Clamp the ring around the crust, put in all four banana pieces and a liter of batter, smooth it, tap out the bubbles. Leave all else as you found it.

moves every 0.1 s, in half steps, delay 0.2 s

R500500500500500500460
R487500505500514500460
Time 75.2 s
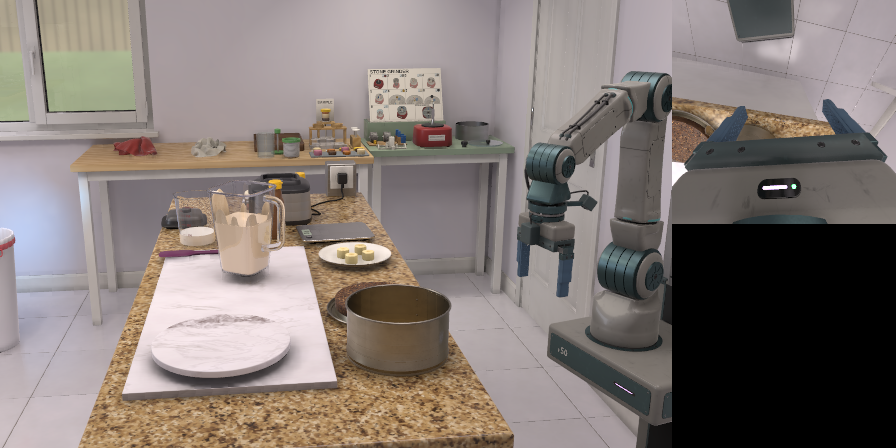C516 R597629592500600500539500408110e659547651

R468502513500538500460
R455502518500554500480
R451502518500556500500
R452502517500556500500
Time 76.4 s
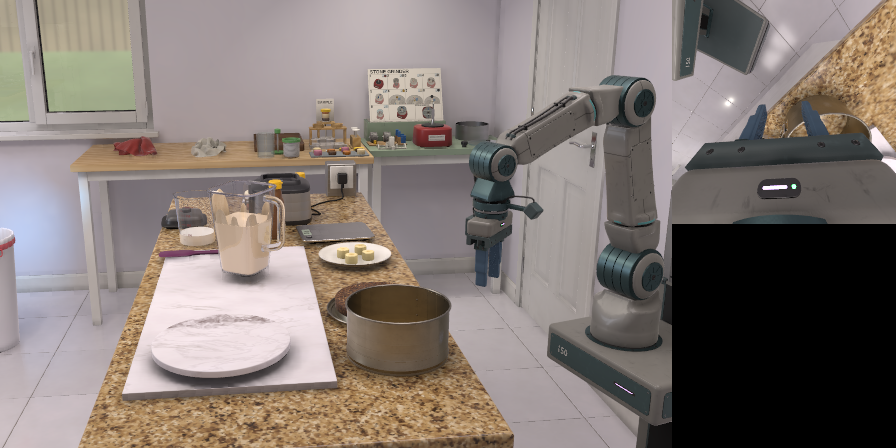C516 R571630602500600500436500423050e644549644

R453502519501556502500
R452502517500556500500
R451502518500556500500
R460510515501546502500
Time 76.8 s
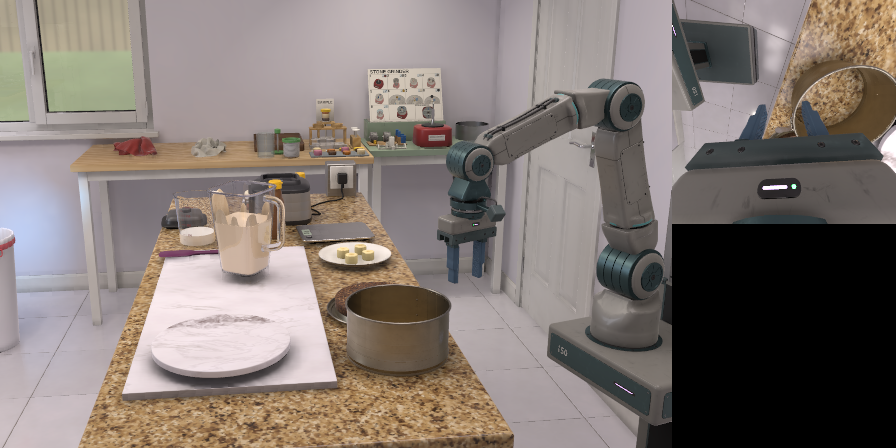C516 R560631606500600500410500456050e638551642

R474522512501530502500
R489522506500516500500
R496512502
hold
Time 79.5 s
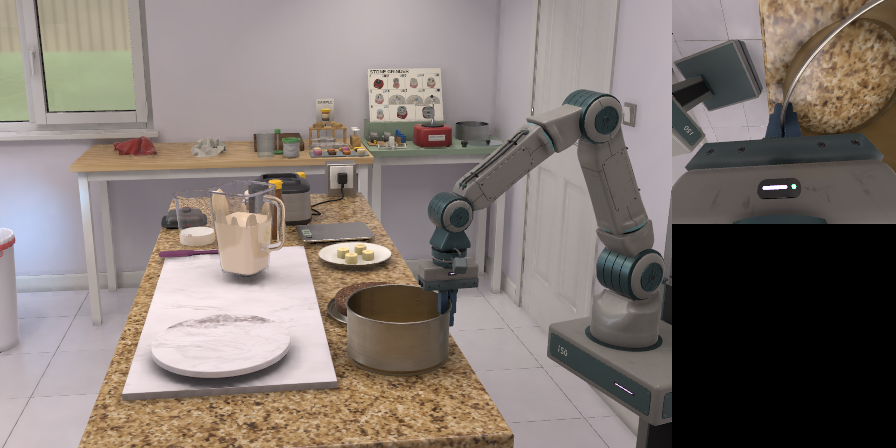C516 R555654608501600500402501480003e627555637

R498422501
R497424499
R500428500
R500454500
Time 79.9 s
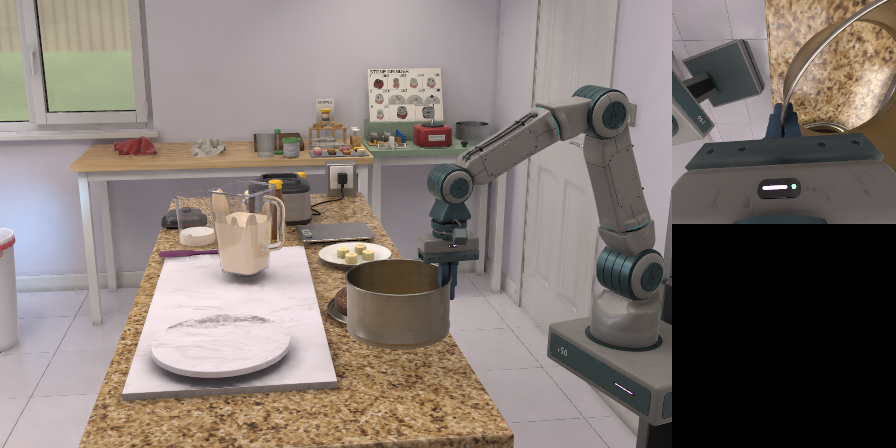C516 R555638608501600500402501480003e632553639

hold
hold
hold
hold
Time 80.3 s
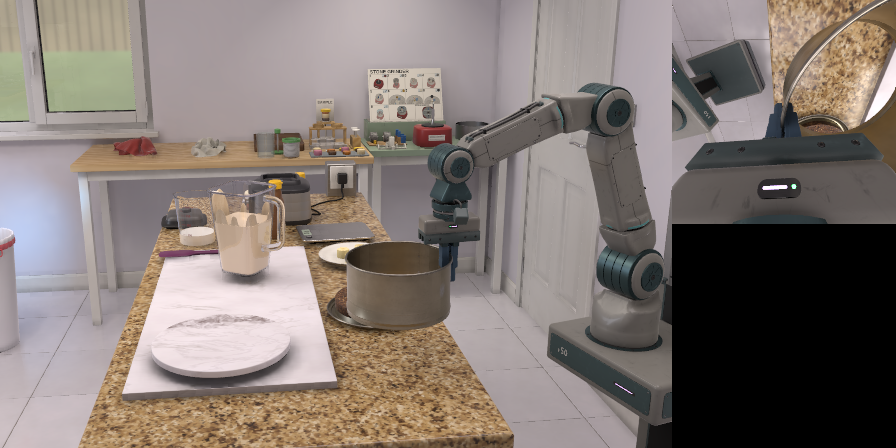C516 R555633608501600500402501480003e633553640

R491496546500500500500
R483496594501500497500
R480496618501502497500
R481496615501502497500
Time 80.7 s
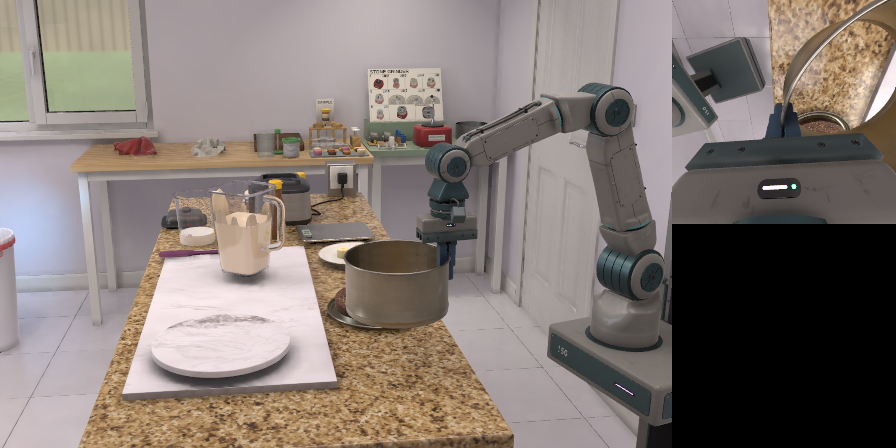C516 R553632617503600500402503479003e633552642

R481496611503500496500
R480496614502500495500
R480496614502500495500
R481498606503500496500
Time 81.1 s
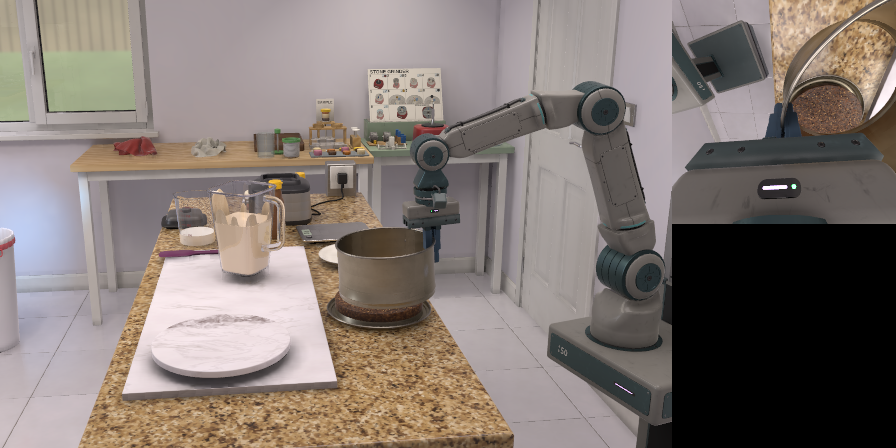C516 R549632642507600501402507480003e630553647

R485512588
R488528561502502499500
R495540532
R499542510
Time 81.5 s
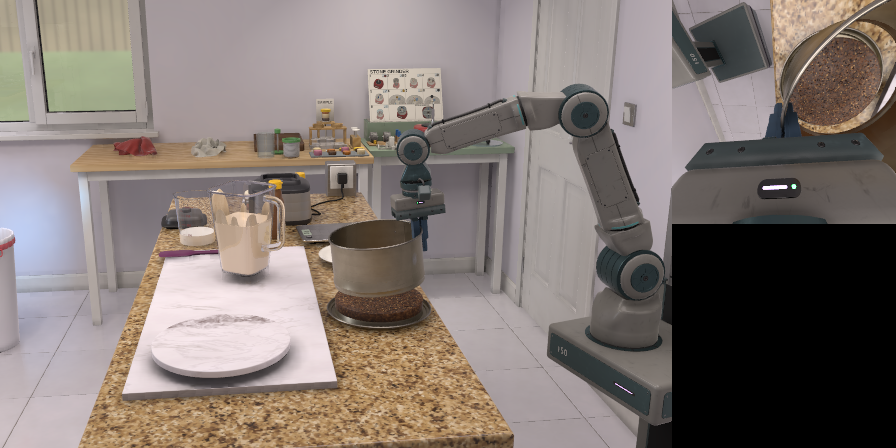C516 R545636662510599502402511481003e624555650

R500526500
hold
hold
hold
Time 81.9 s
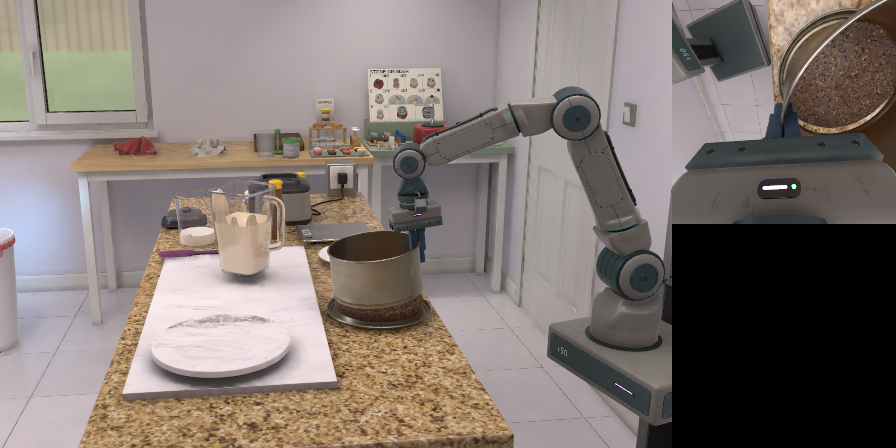C516 R545641662510599502402511481003e622556650

hold
R497506495
R495514491
R496516493
R502512499
R508506502
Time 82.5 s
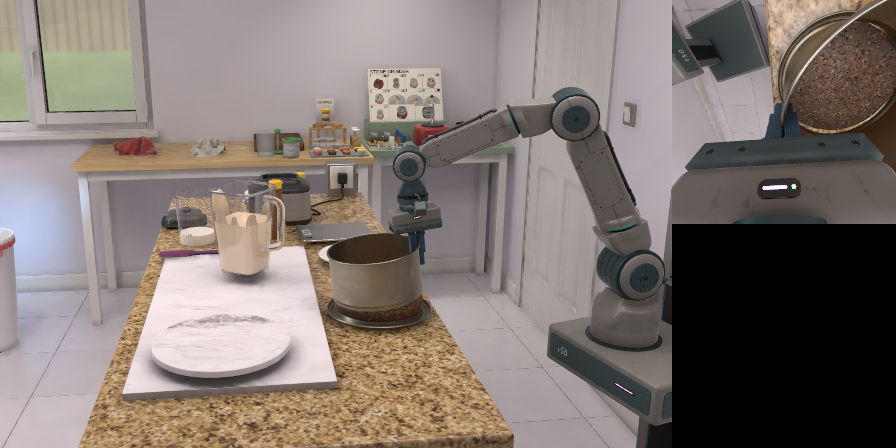C516 R545644661511599502403511481003e621556649

R513502502499498503500
R510506501498498505500
R509510500498500508500
R509512500498500508500
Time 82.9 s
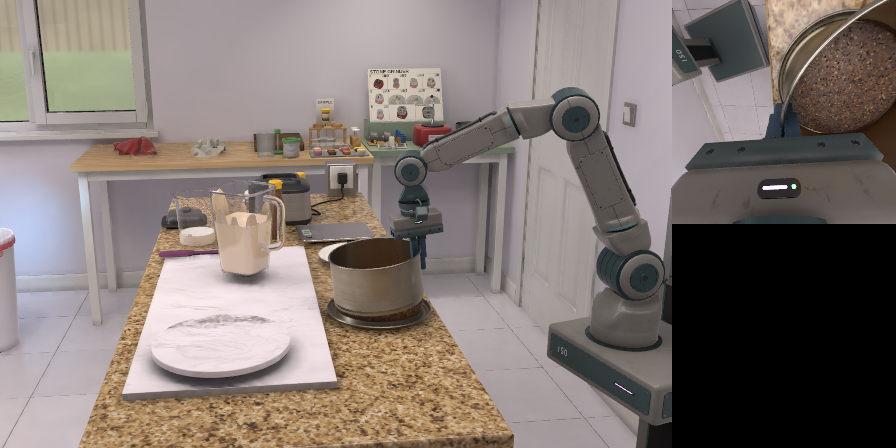C516 R546645662509600502402509480003e623556650

R507514501498500508500
R507514501498500508500
R507514501498500508500
hold
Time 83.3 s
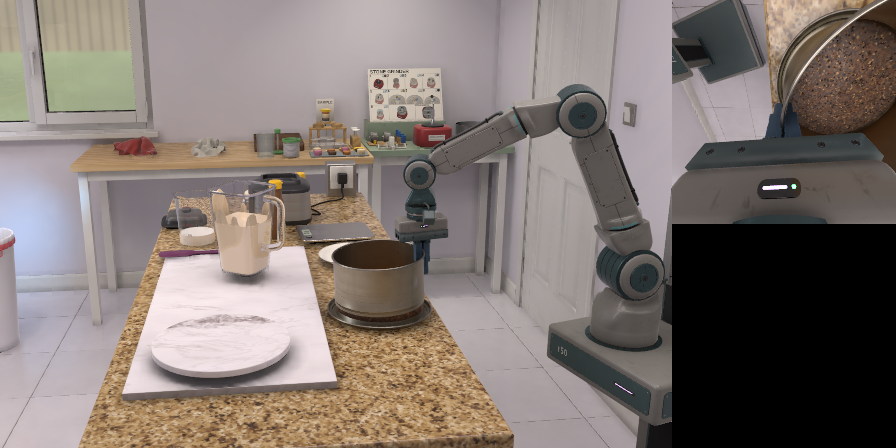C516 R547649662502600501402502480003e626554650

R504500500498500501500
hold
hold
hold
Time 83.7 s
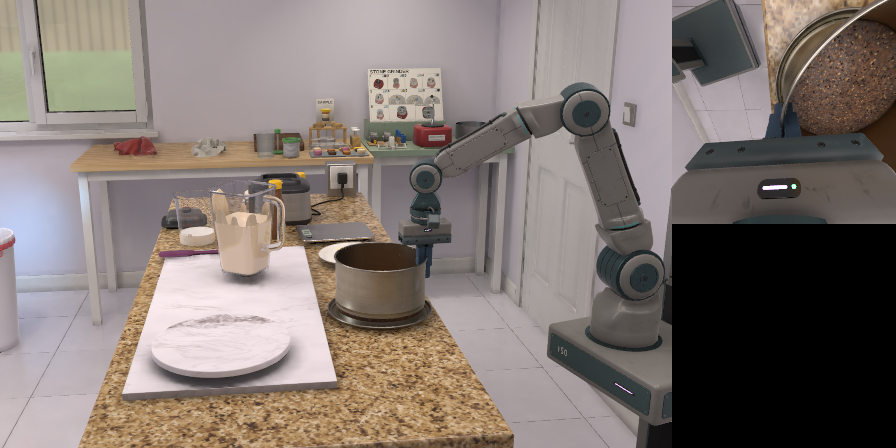C516 R548650662499600500402499481003e627554651

R500510500
R500520500
R500526500
R500522500
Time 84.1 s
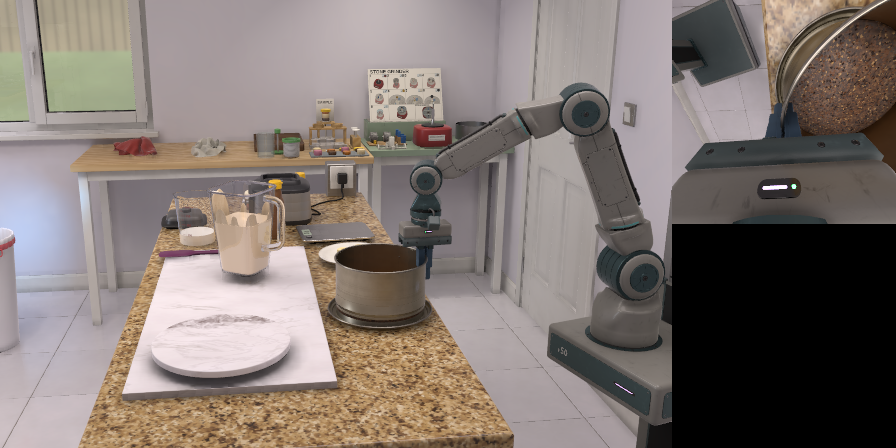C516 R548652662500600500402500481003e626554651

R500512500
hold
hold
R500502500500498500540
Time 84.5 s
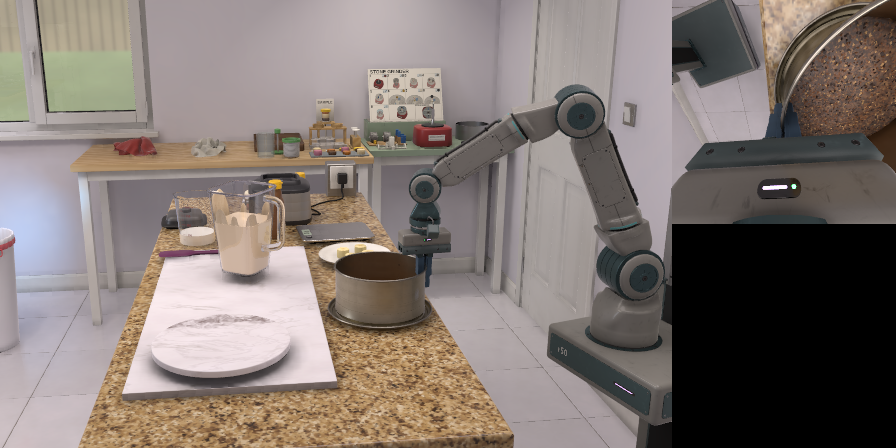C516 R548656662500600500402500481003e624555650

R500502500500498500540
R500500500502500499540
R500498500502500499540
R500500500500500500540
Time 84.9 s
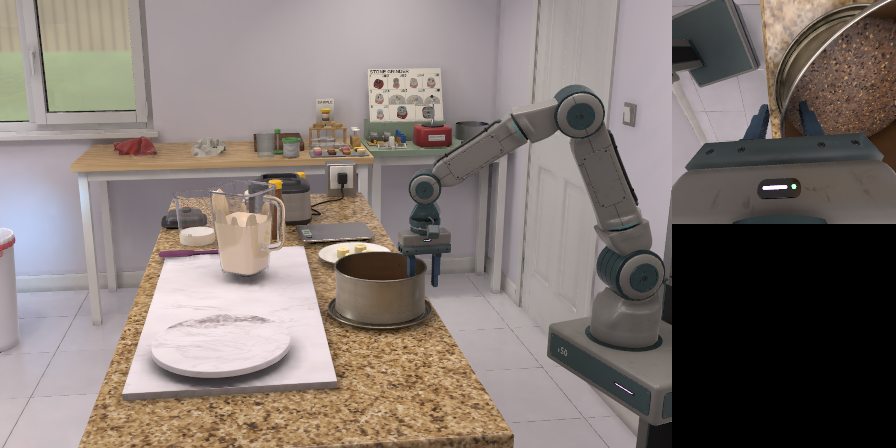C516 R548656662500600500402500480050e624555650

R500500500500500500529
hold
hold
R500500504
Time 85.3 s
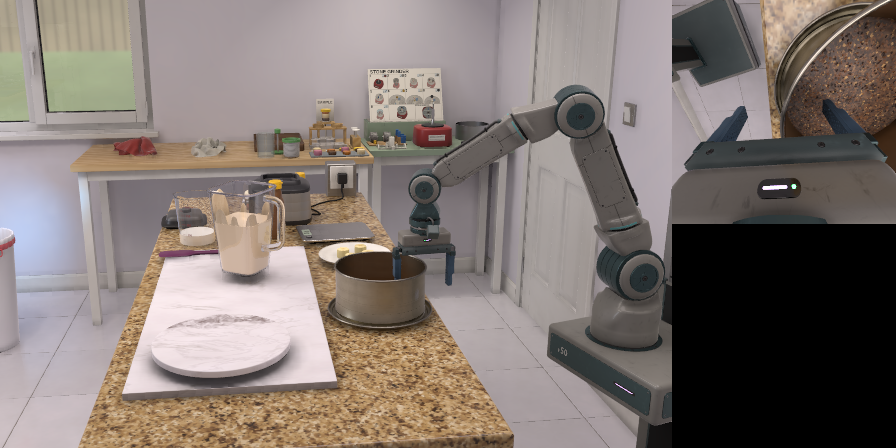C516 R548656662500600500402500480110e624555650

R490502524
R480506547
R475506559
R475506559500502500500
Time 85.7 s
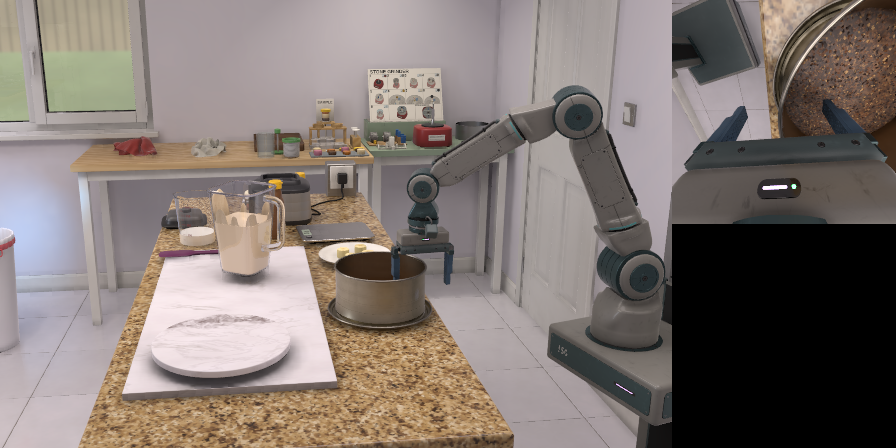C516 R546656667500600500402500480110e621556651

R475504559
R476506556
R485504535
hold
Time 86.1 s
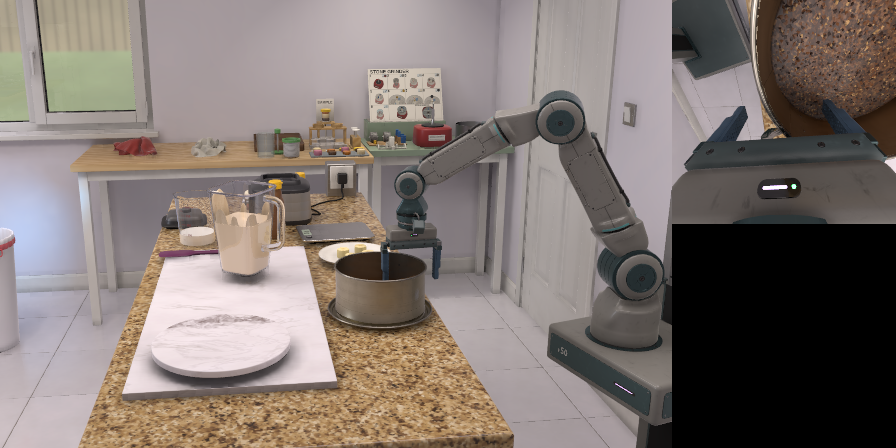C516 R540657679500600500402500481110e615559655

R502500499500500500500
hold
R500500500
hold
hold
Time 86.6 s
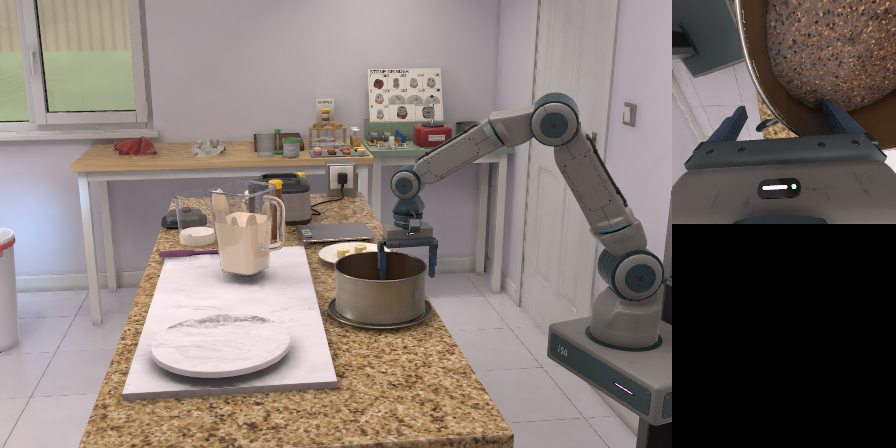C516 R540658681500600500402500481110e614560656

R486500508500484500500
R472500515500468500500
R466502521500462500500
R468500520500462500500
R466500517500462500500
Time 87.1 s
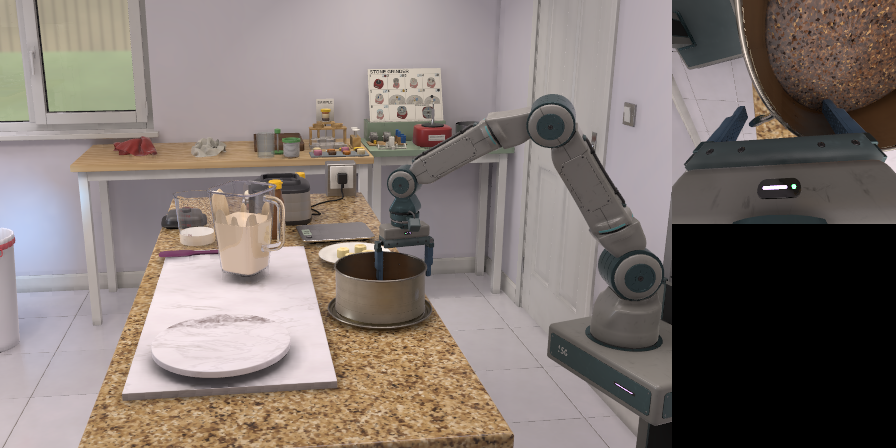C516 R536658683500600500406500466110e610562658

R465500510498462501500
R467500502498462501500
R474500494500460500500
R483500489500460500500
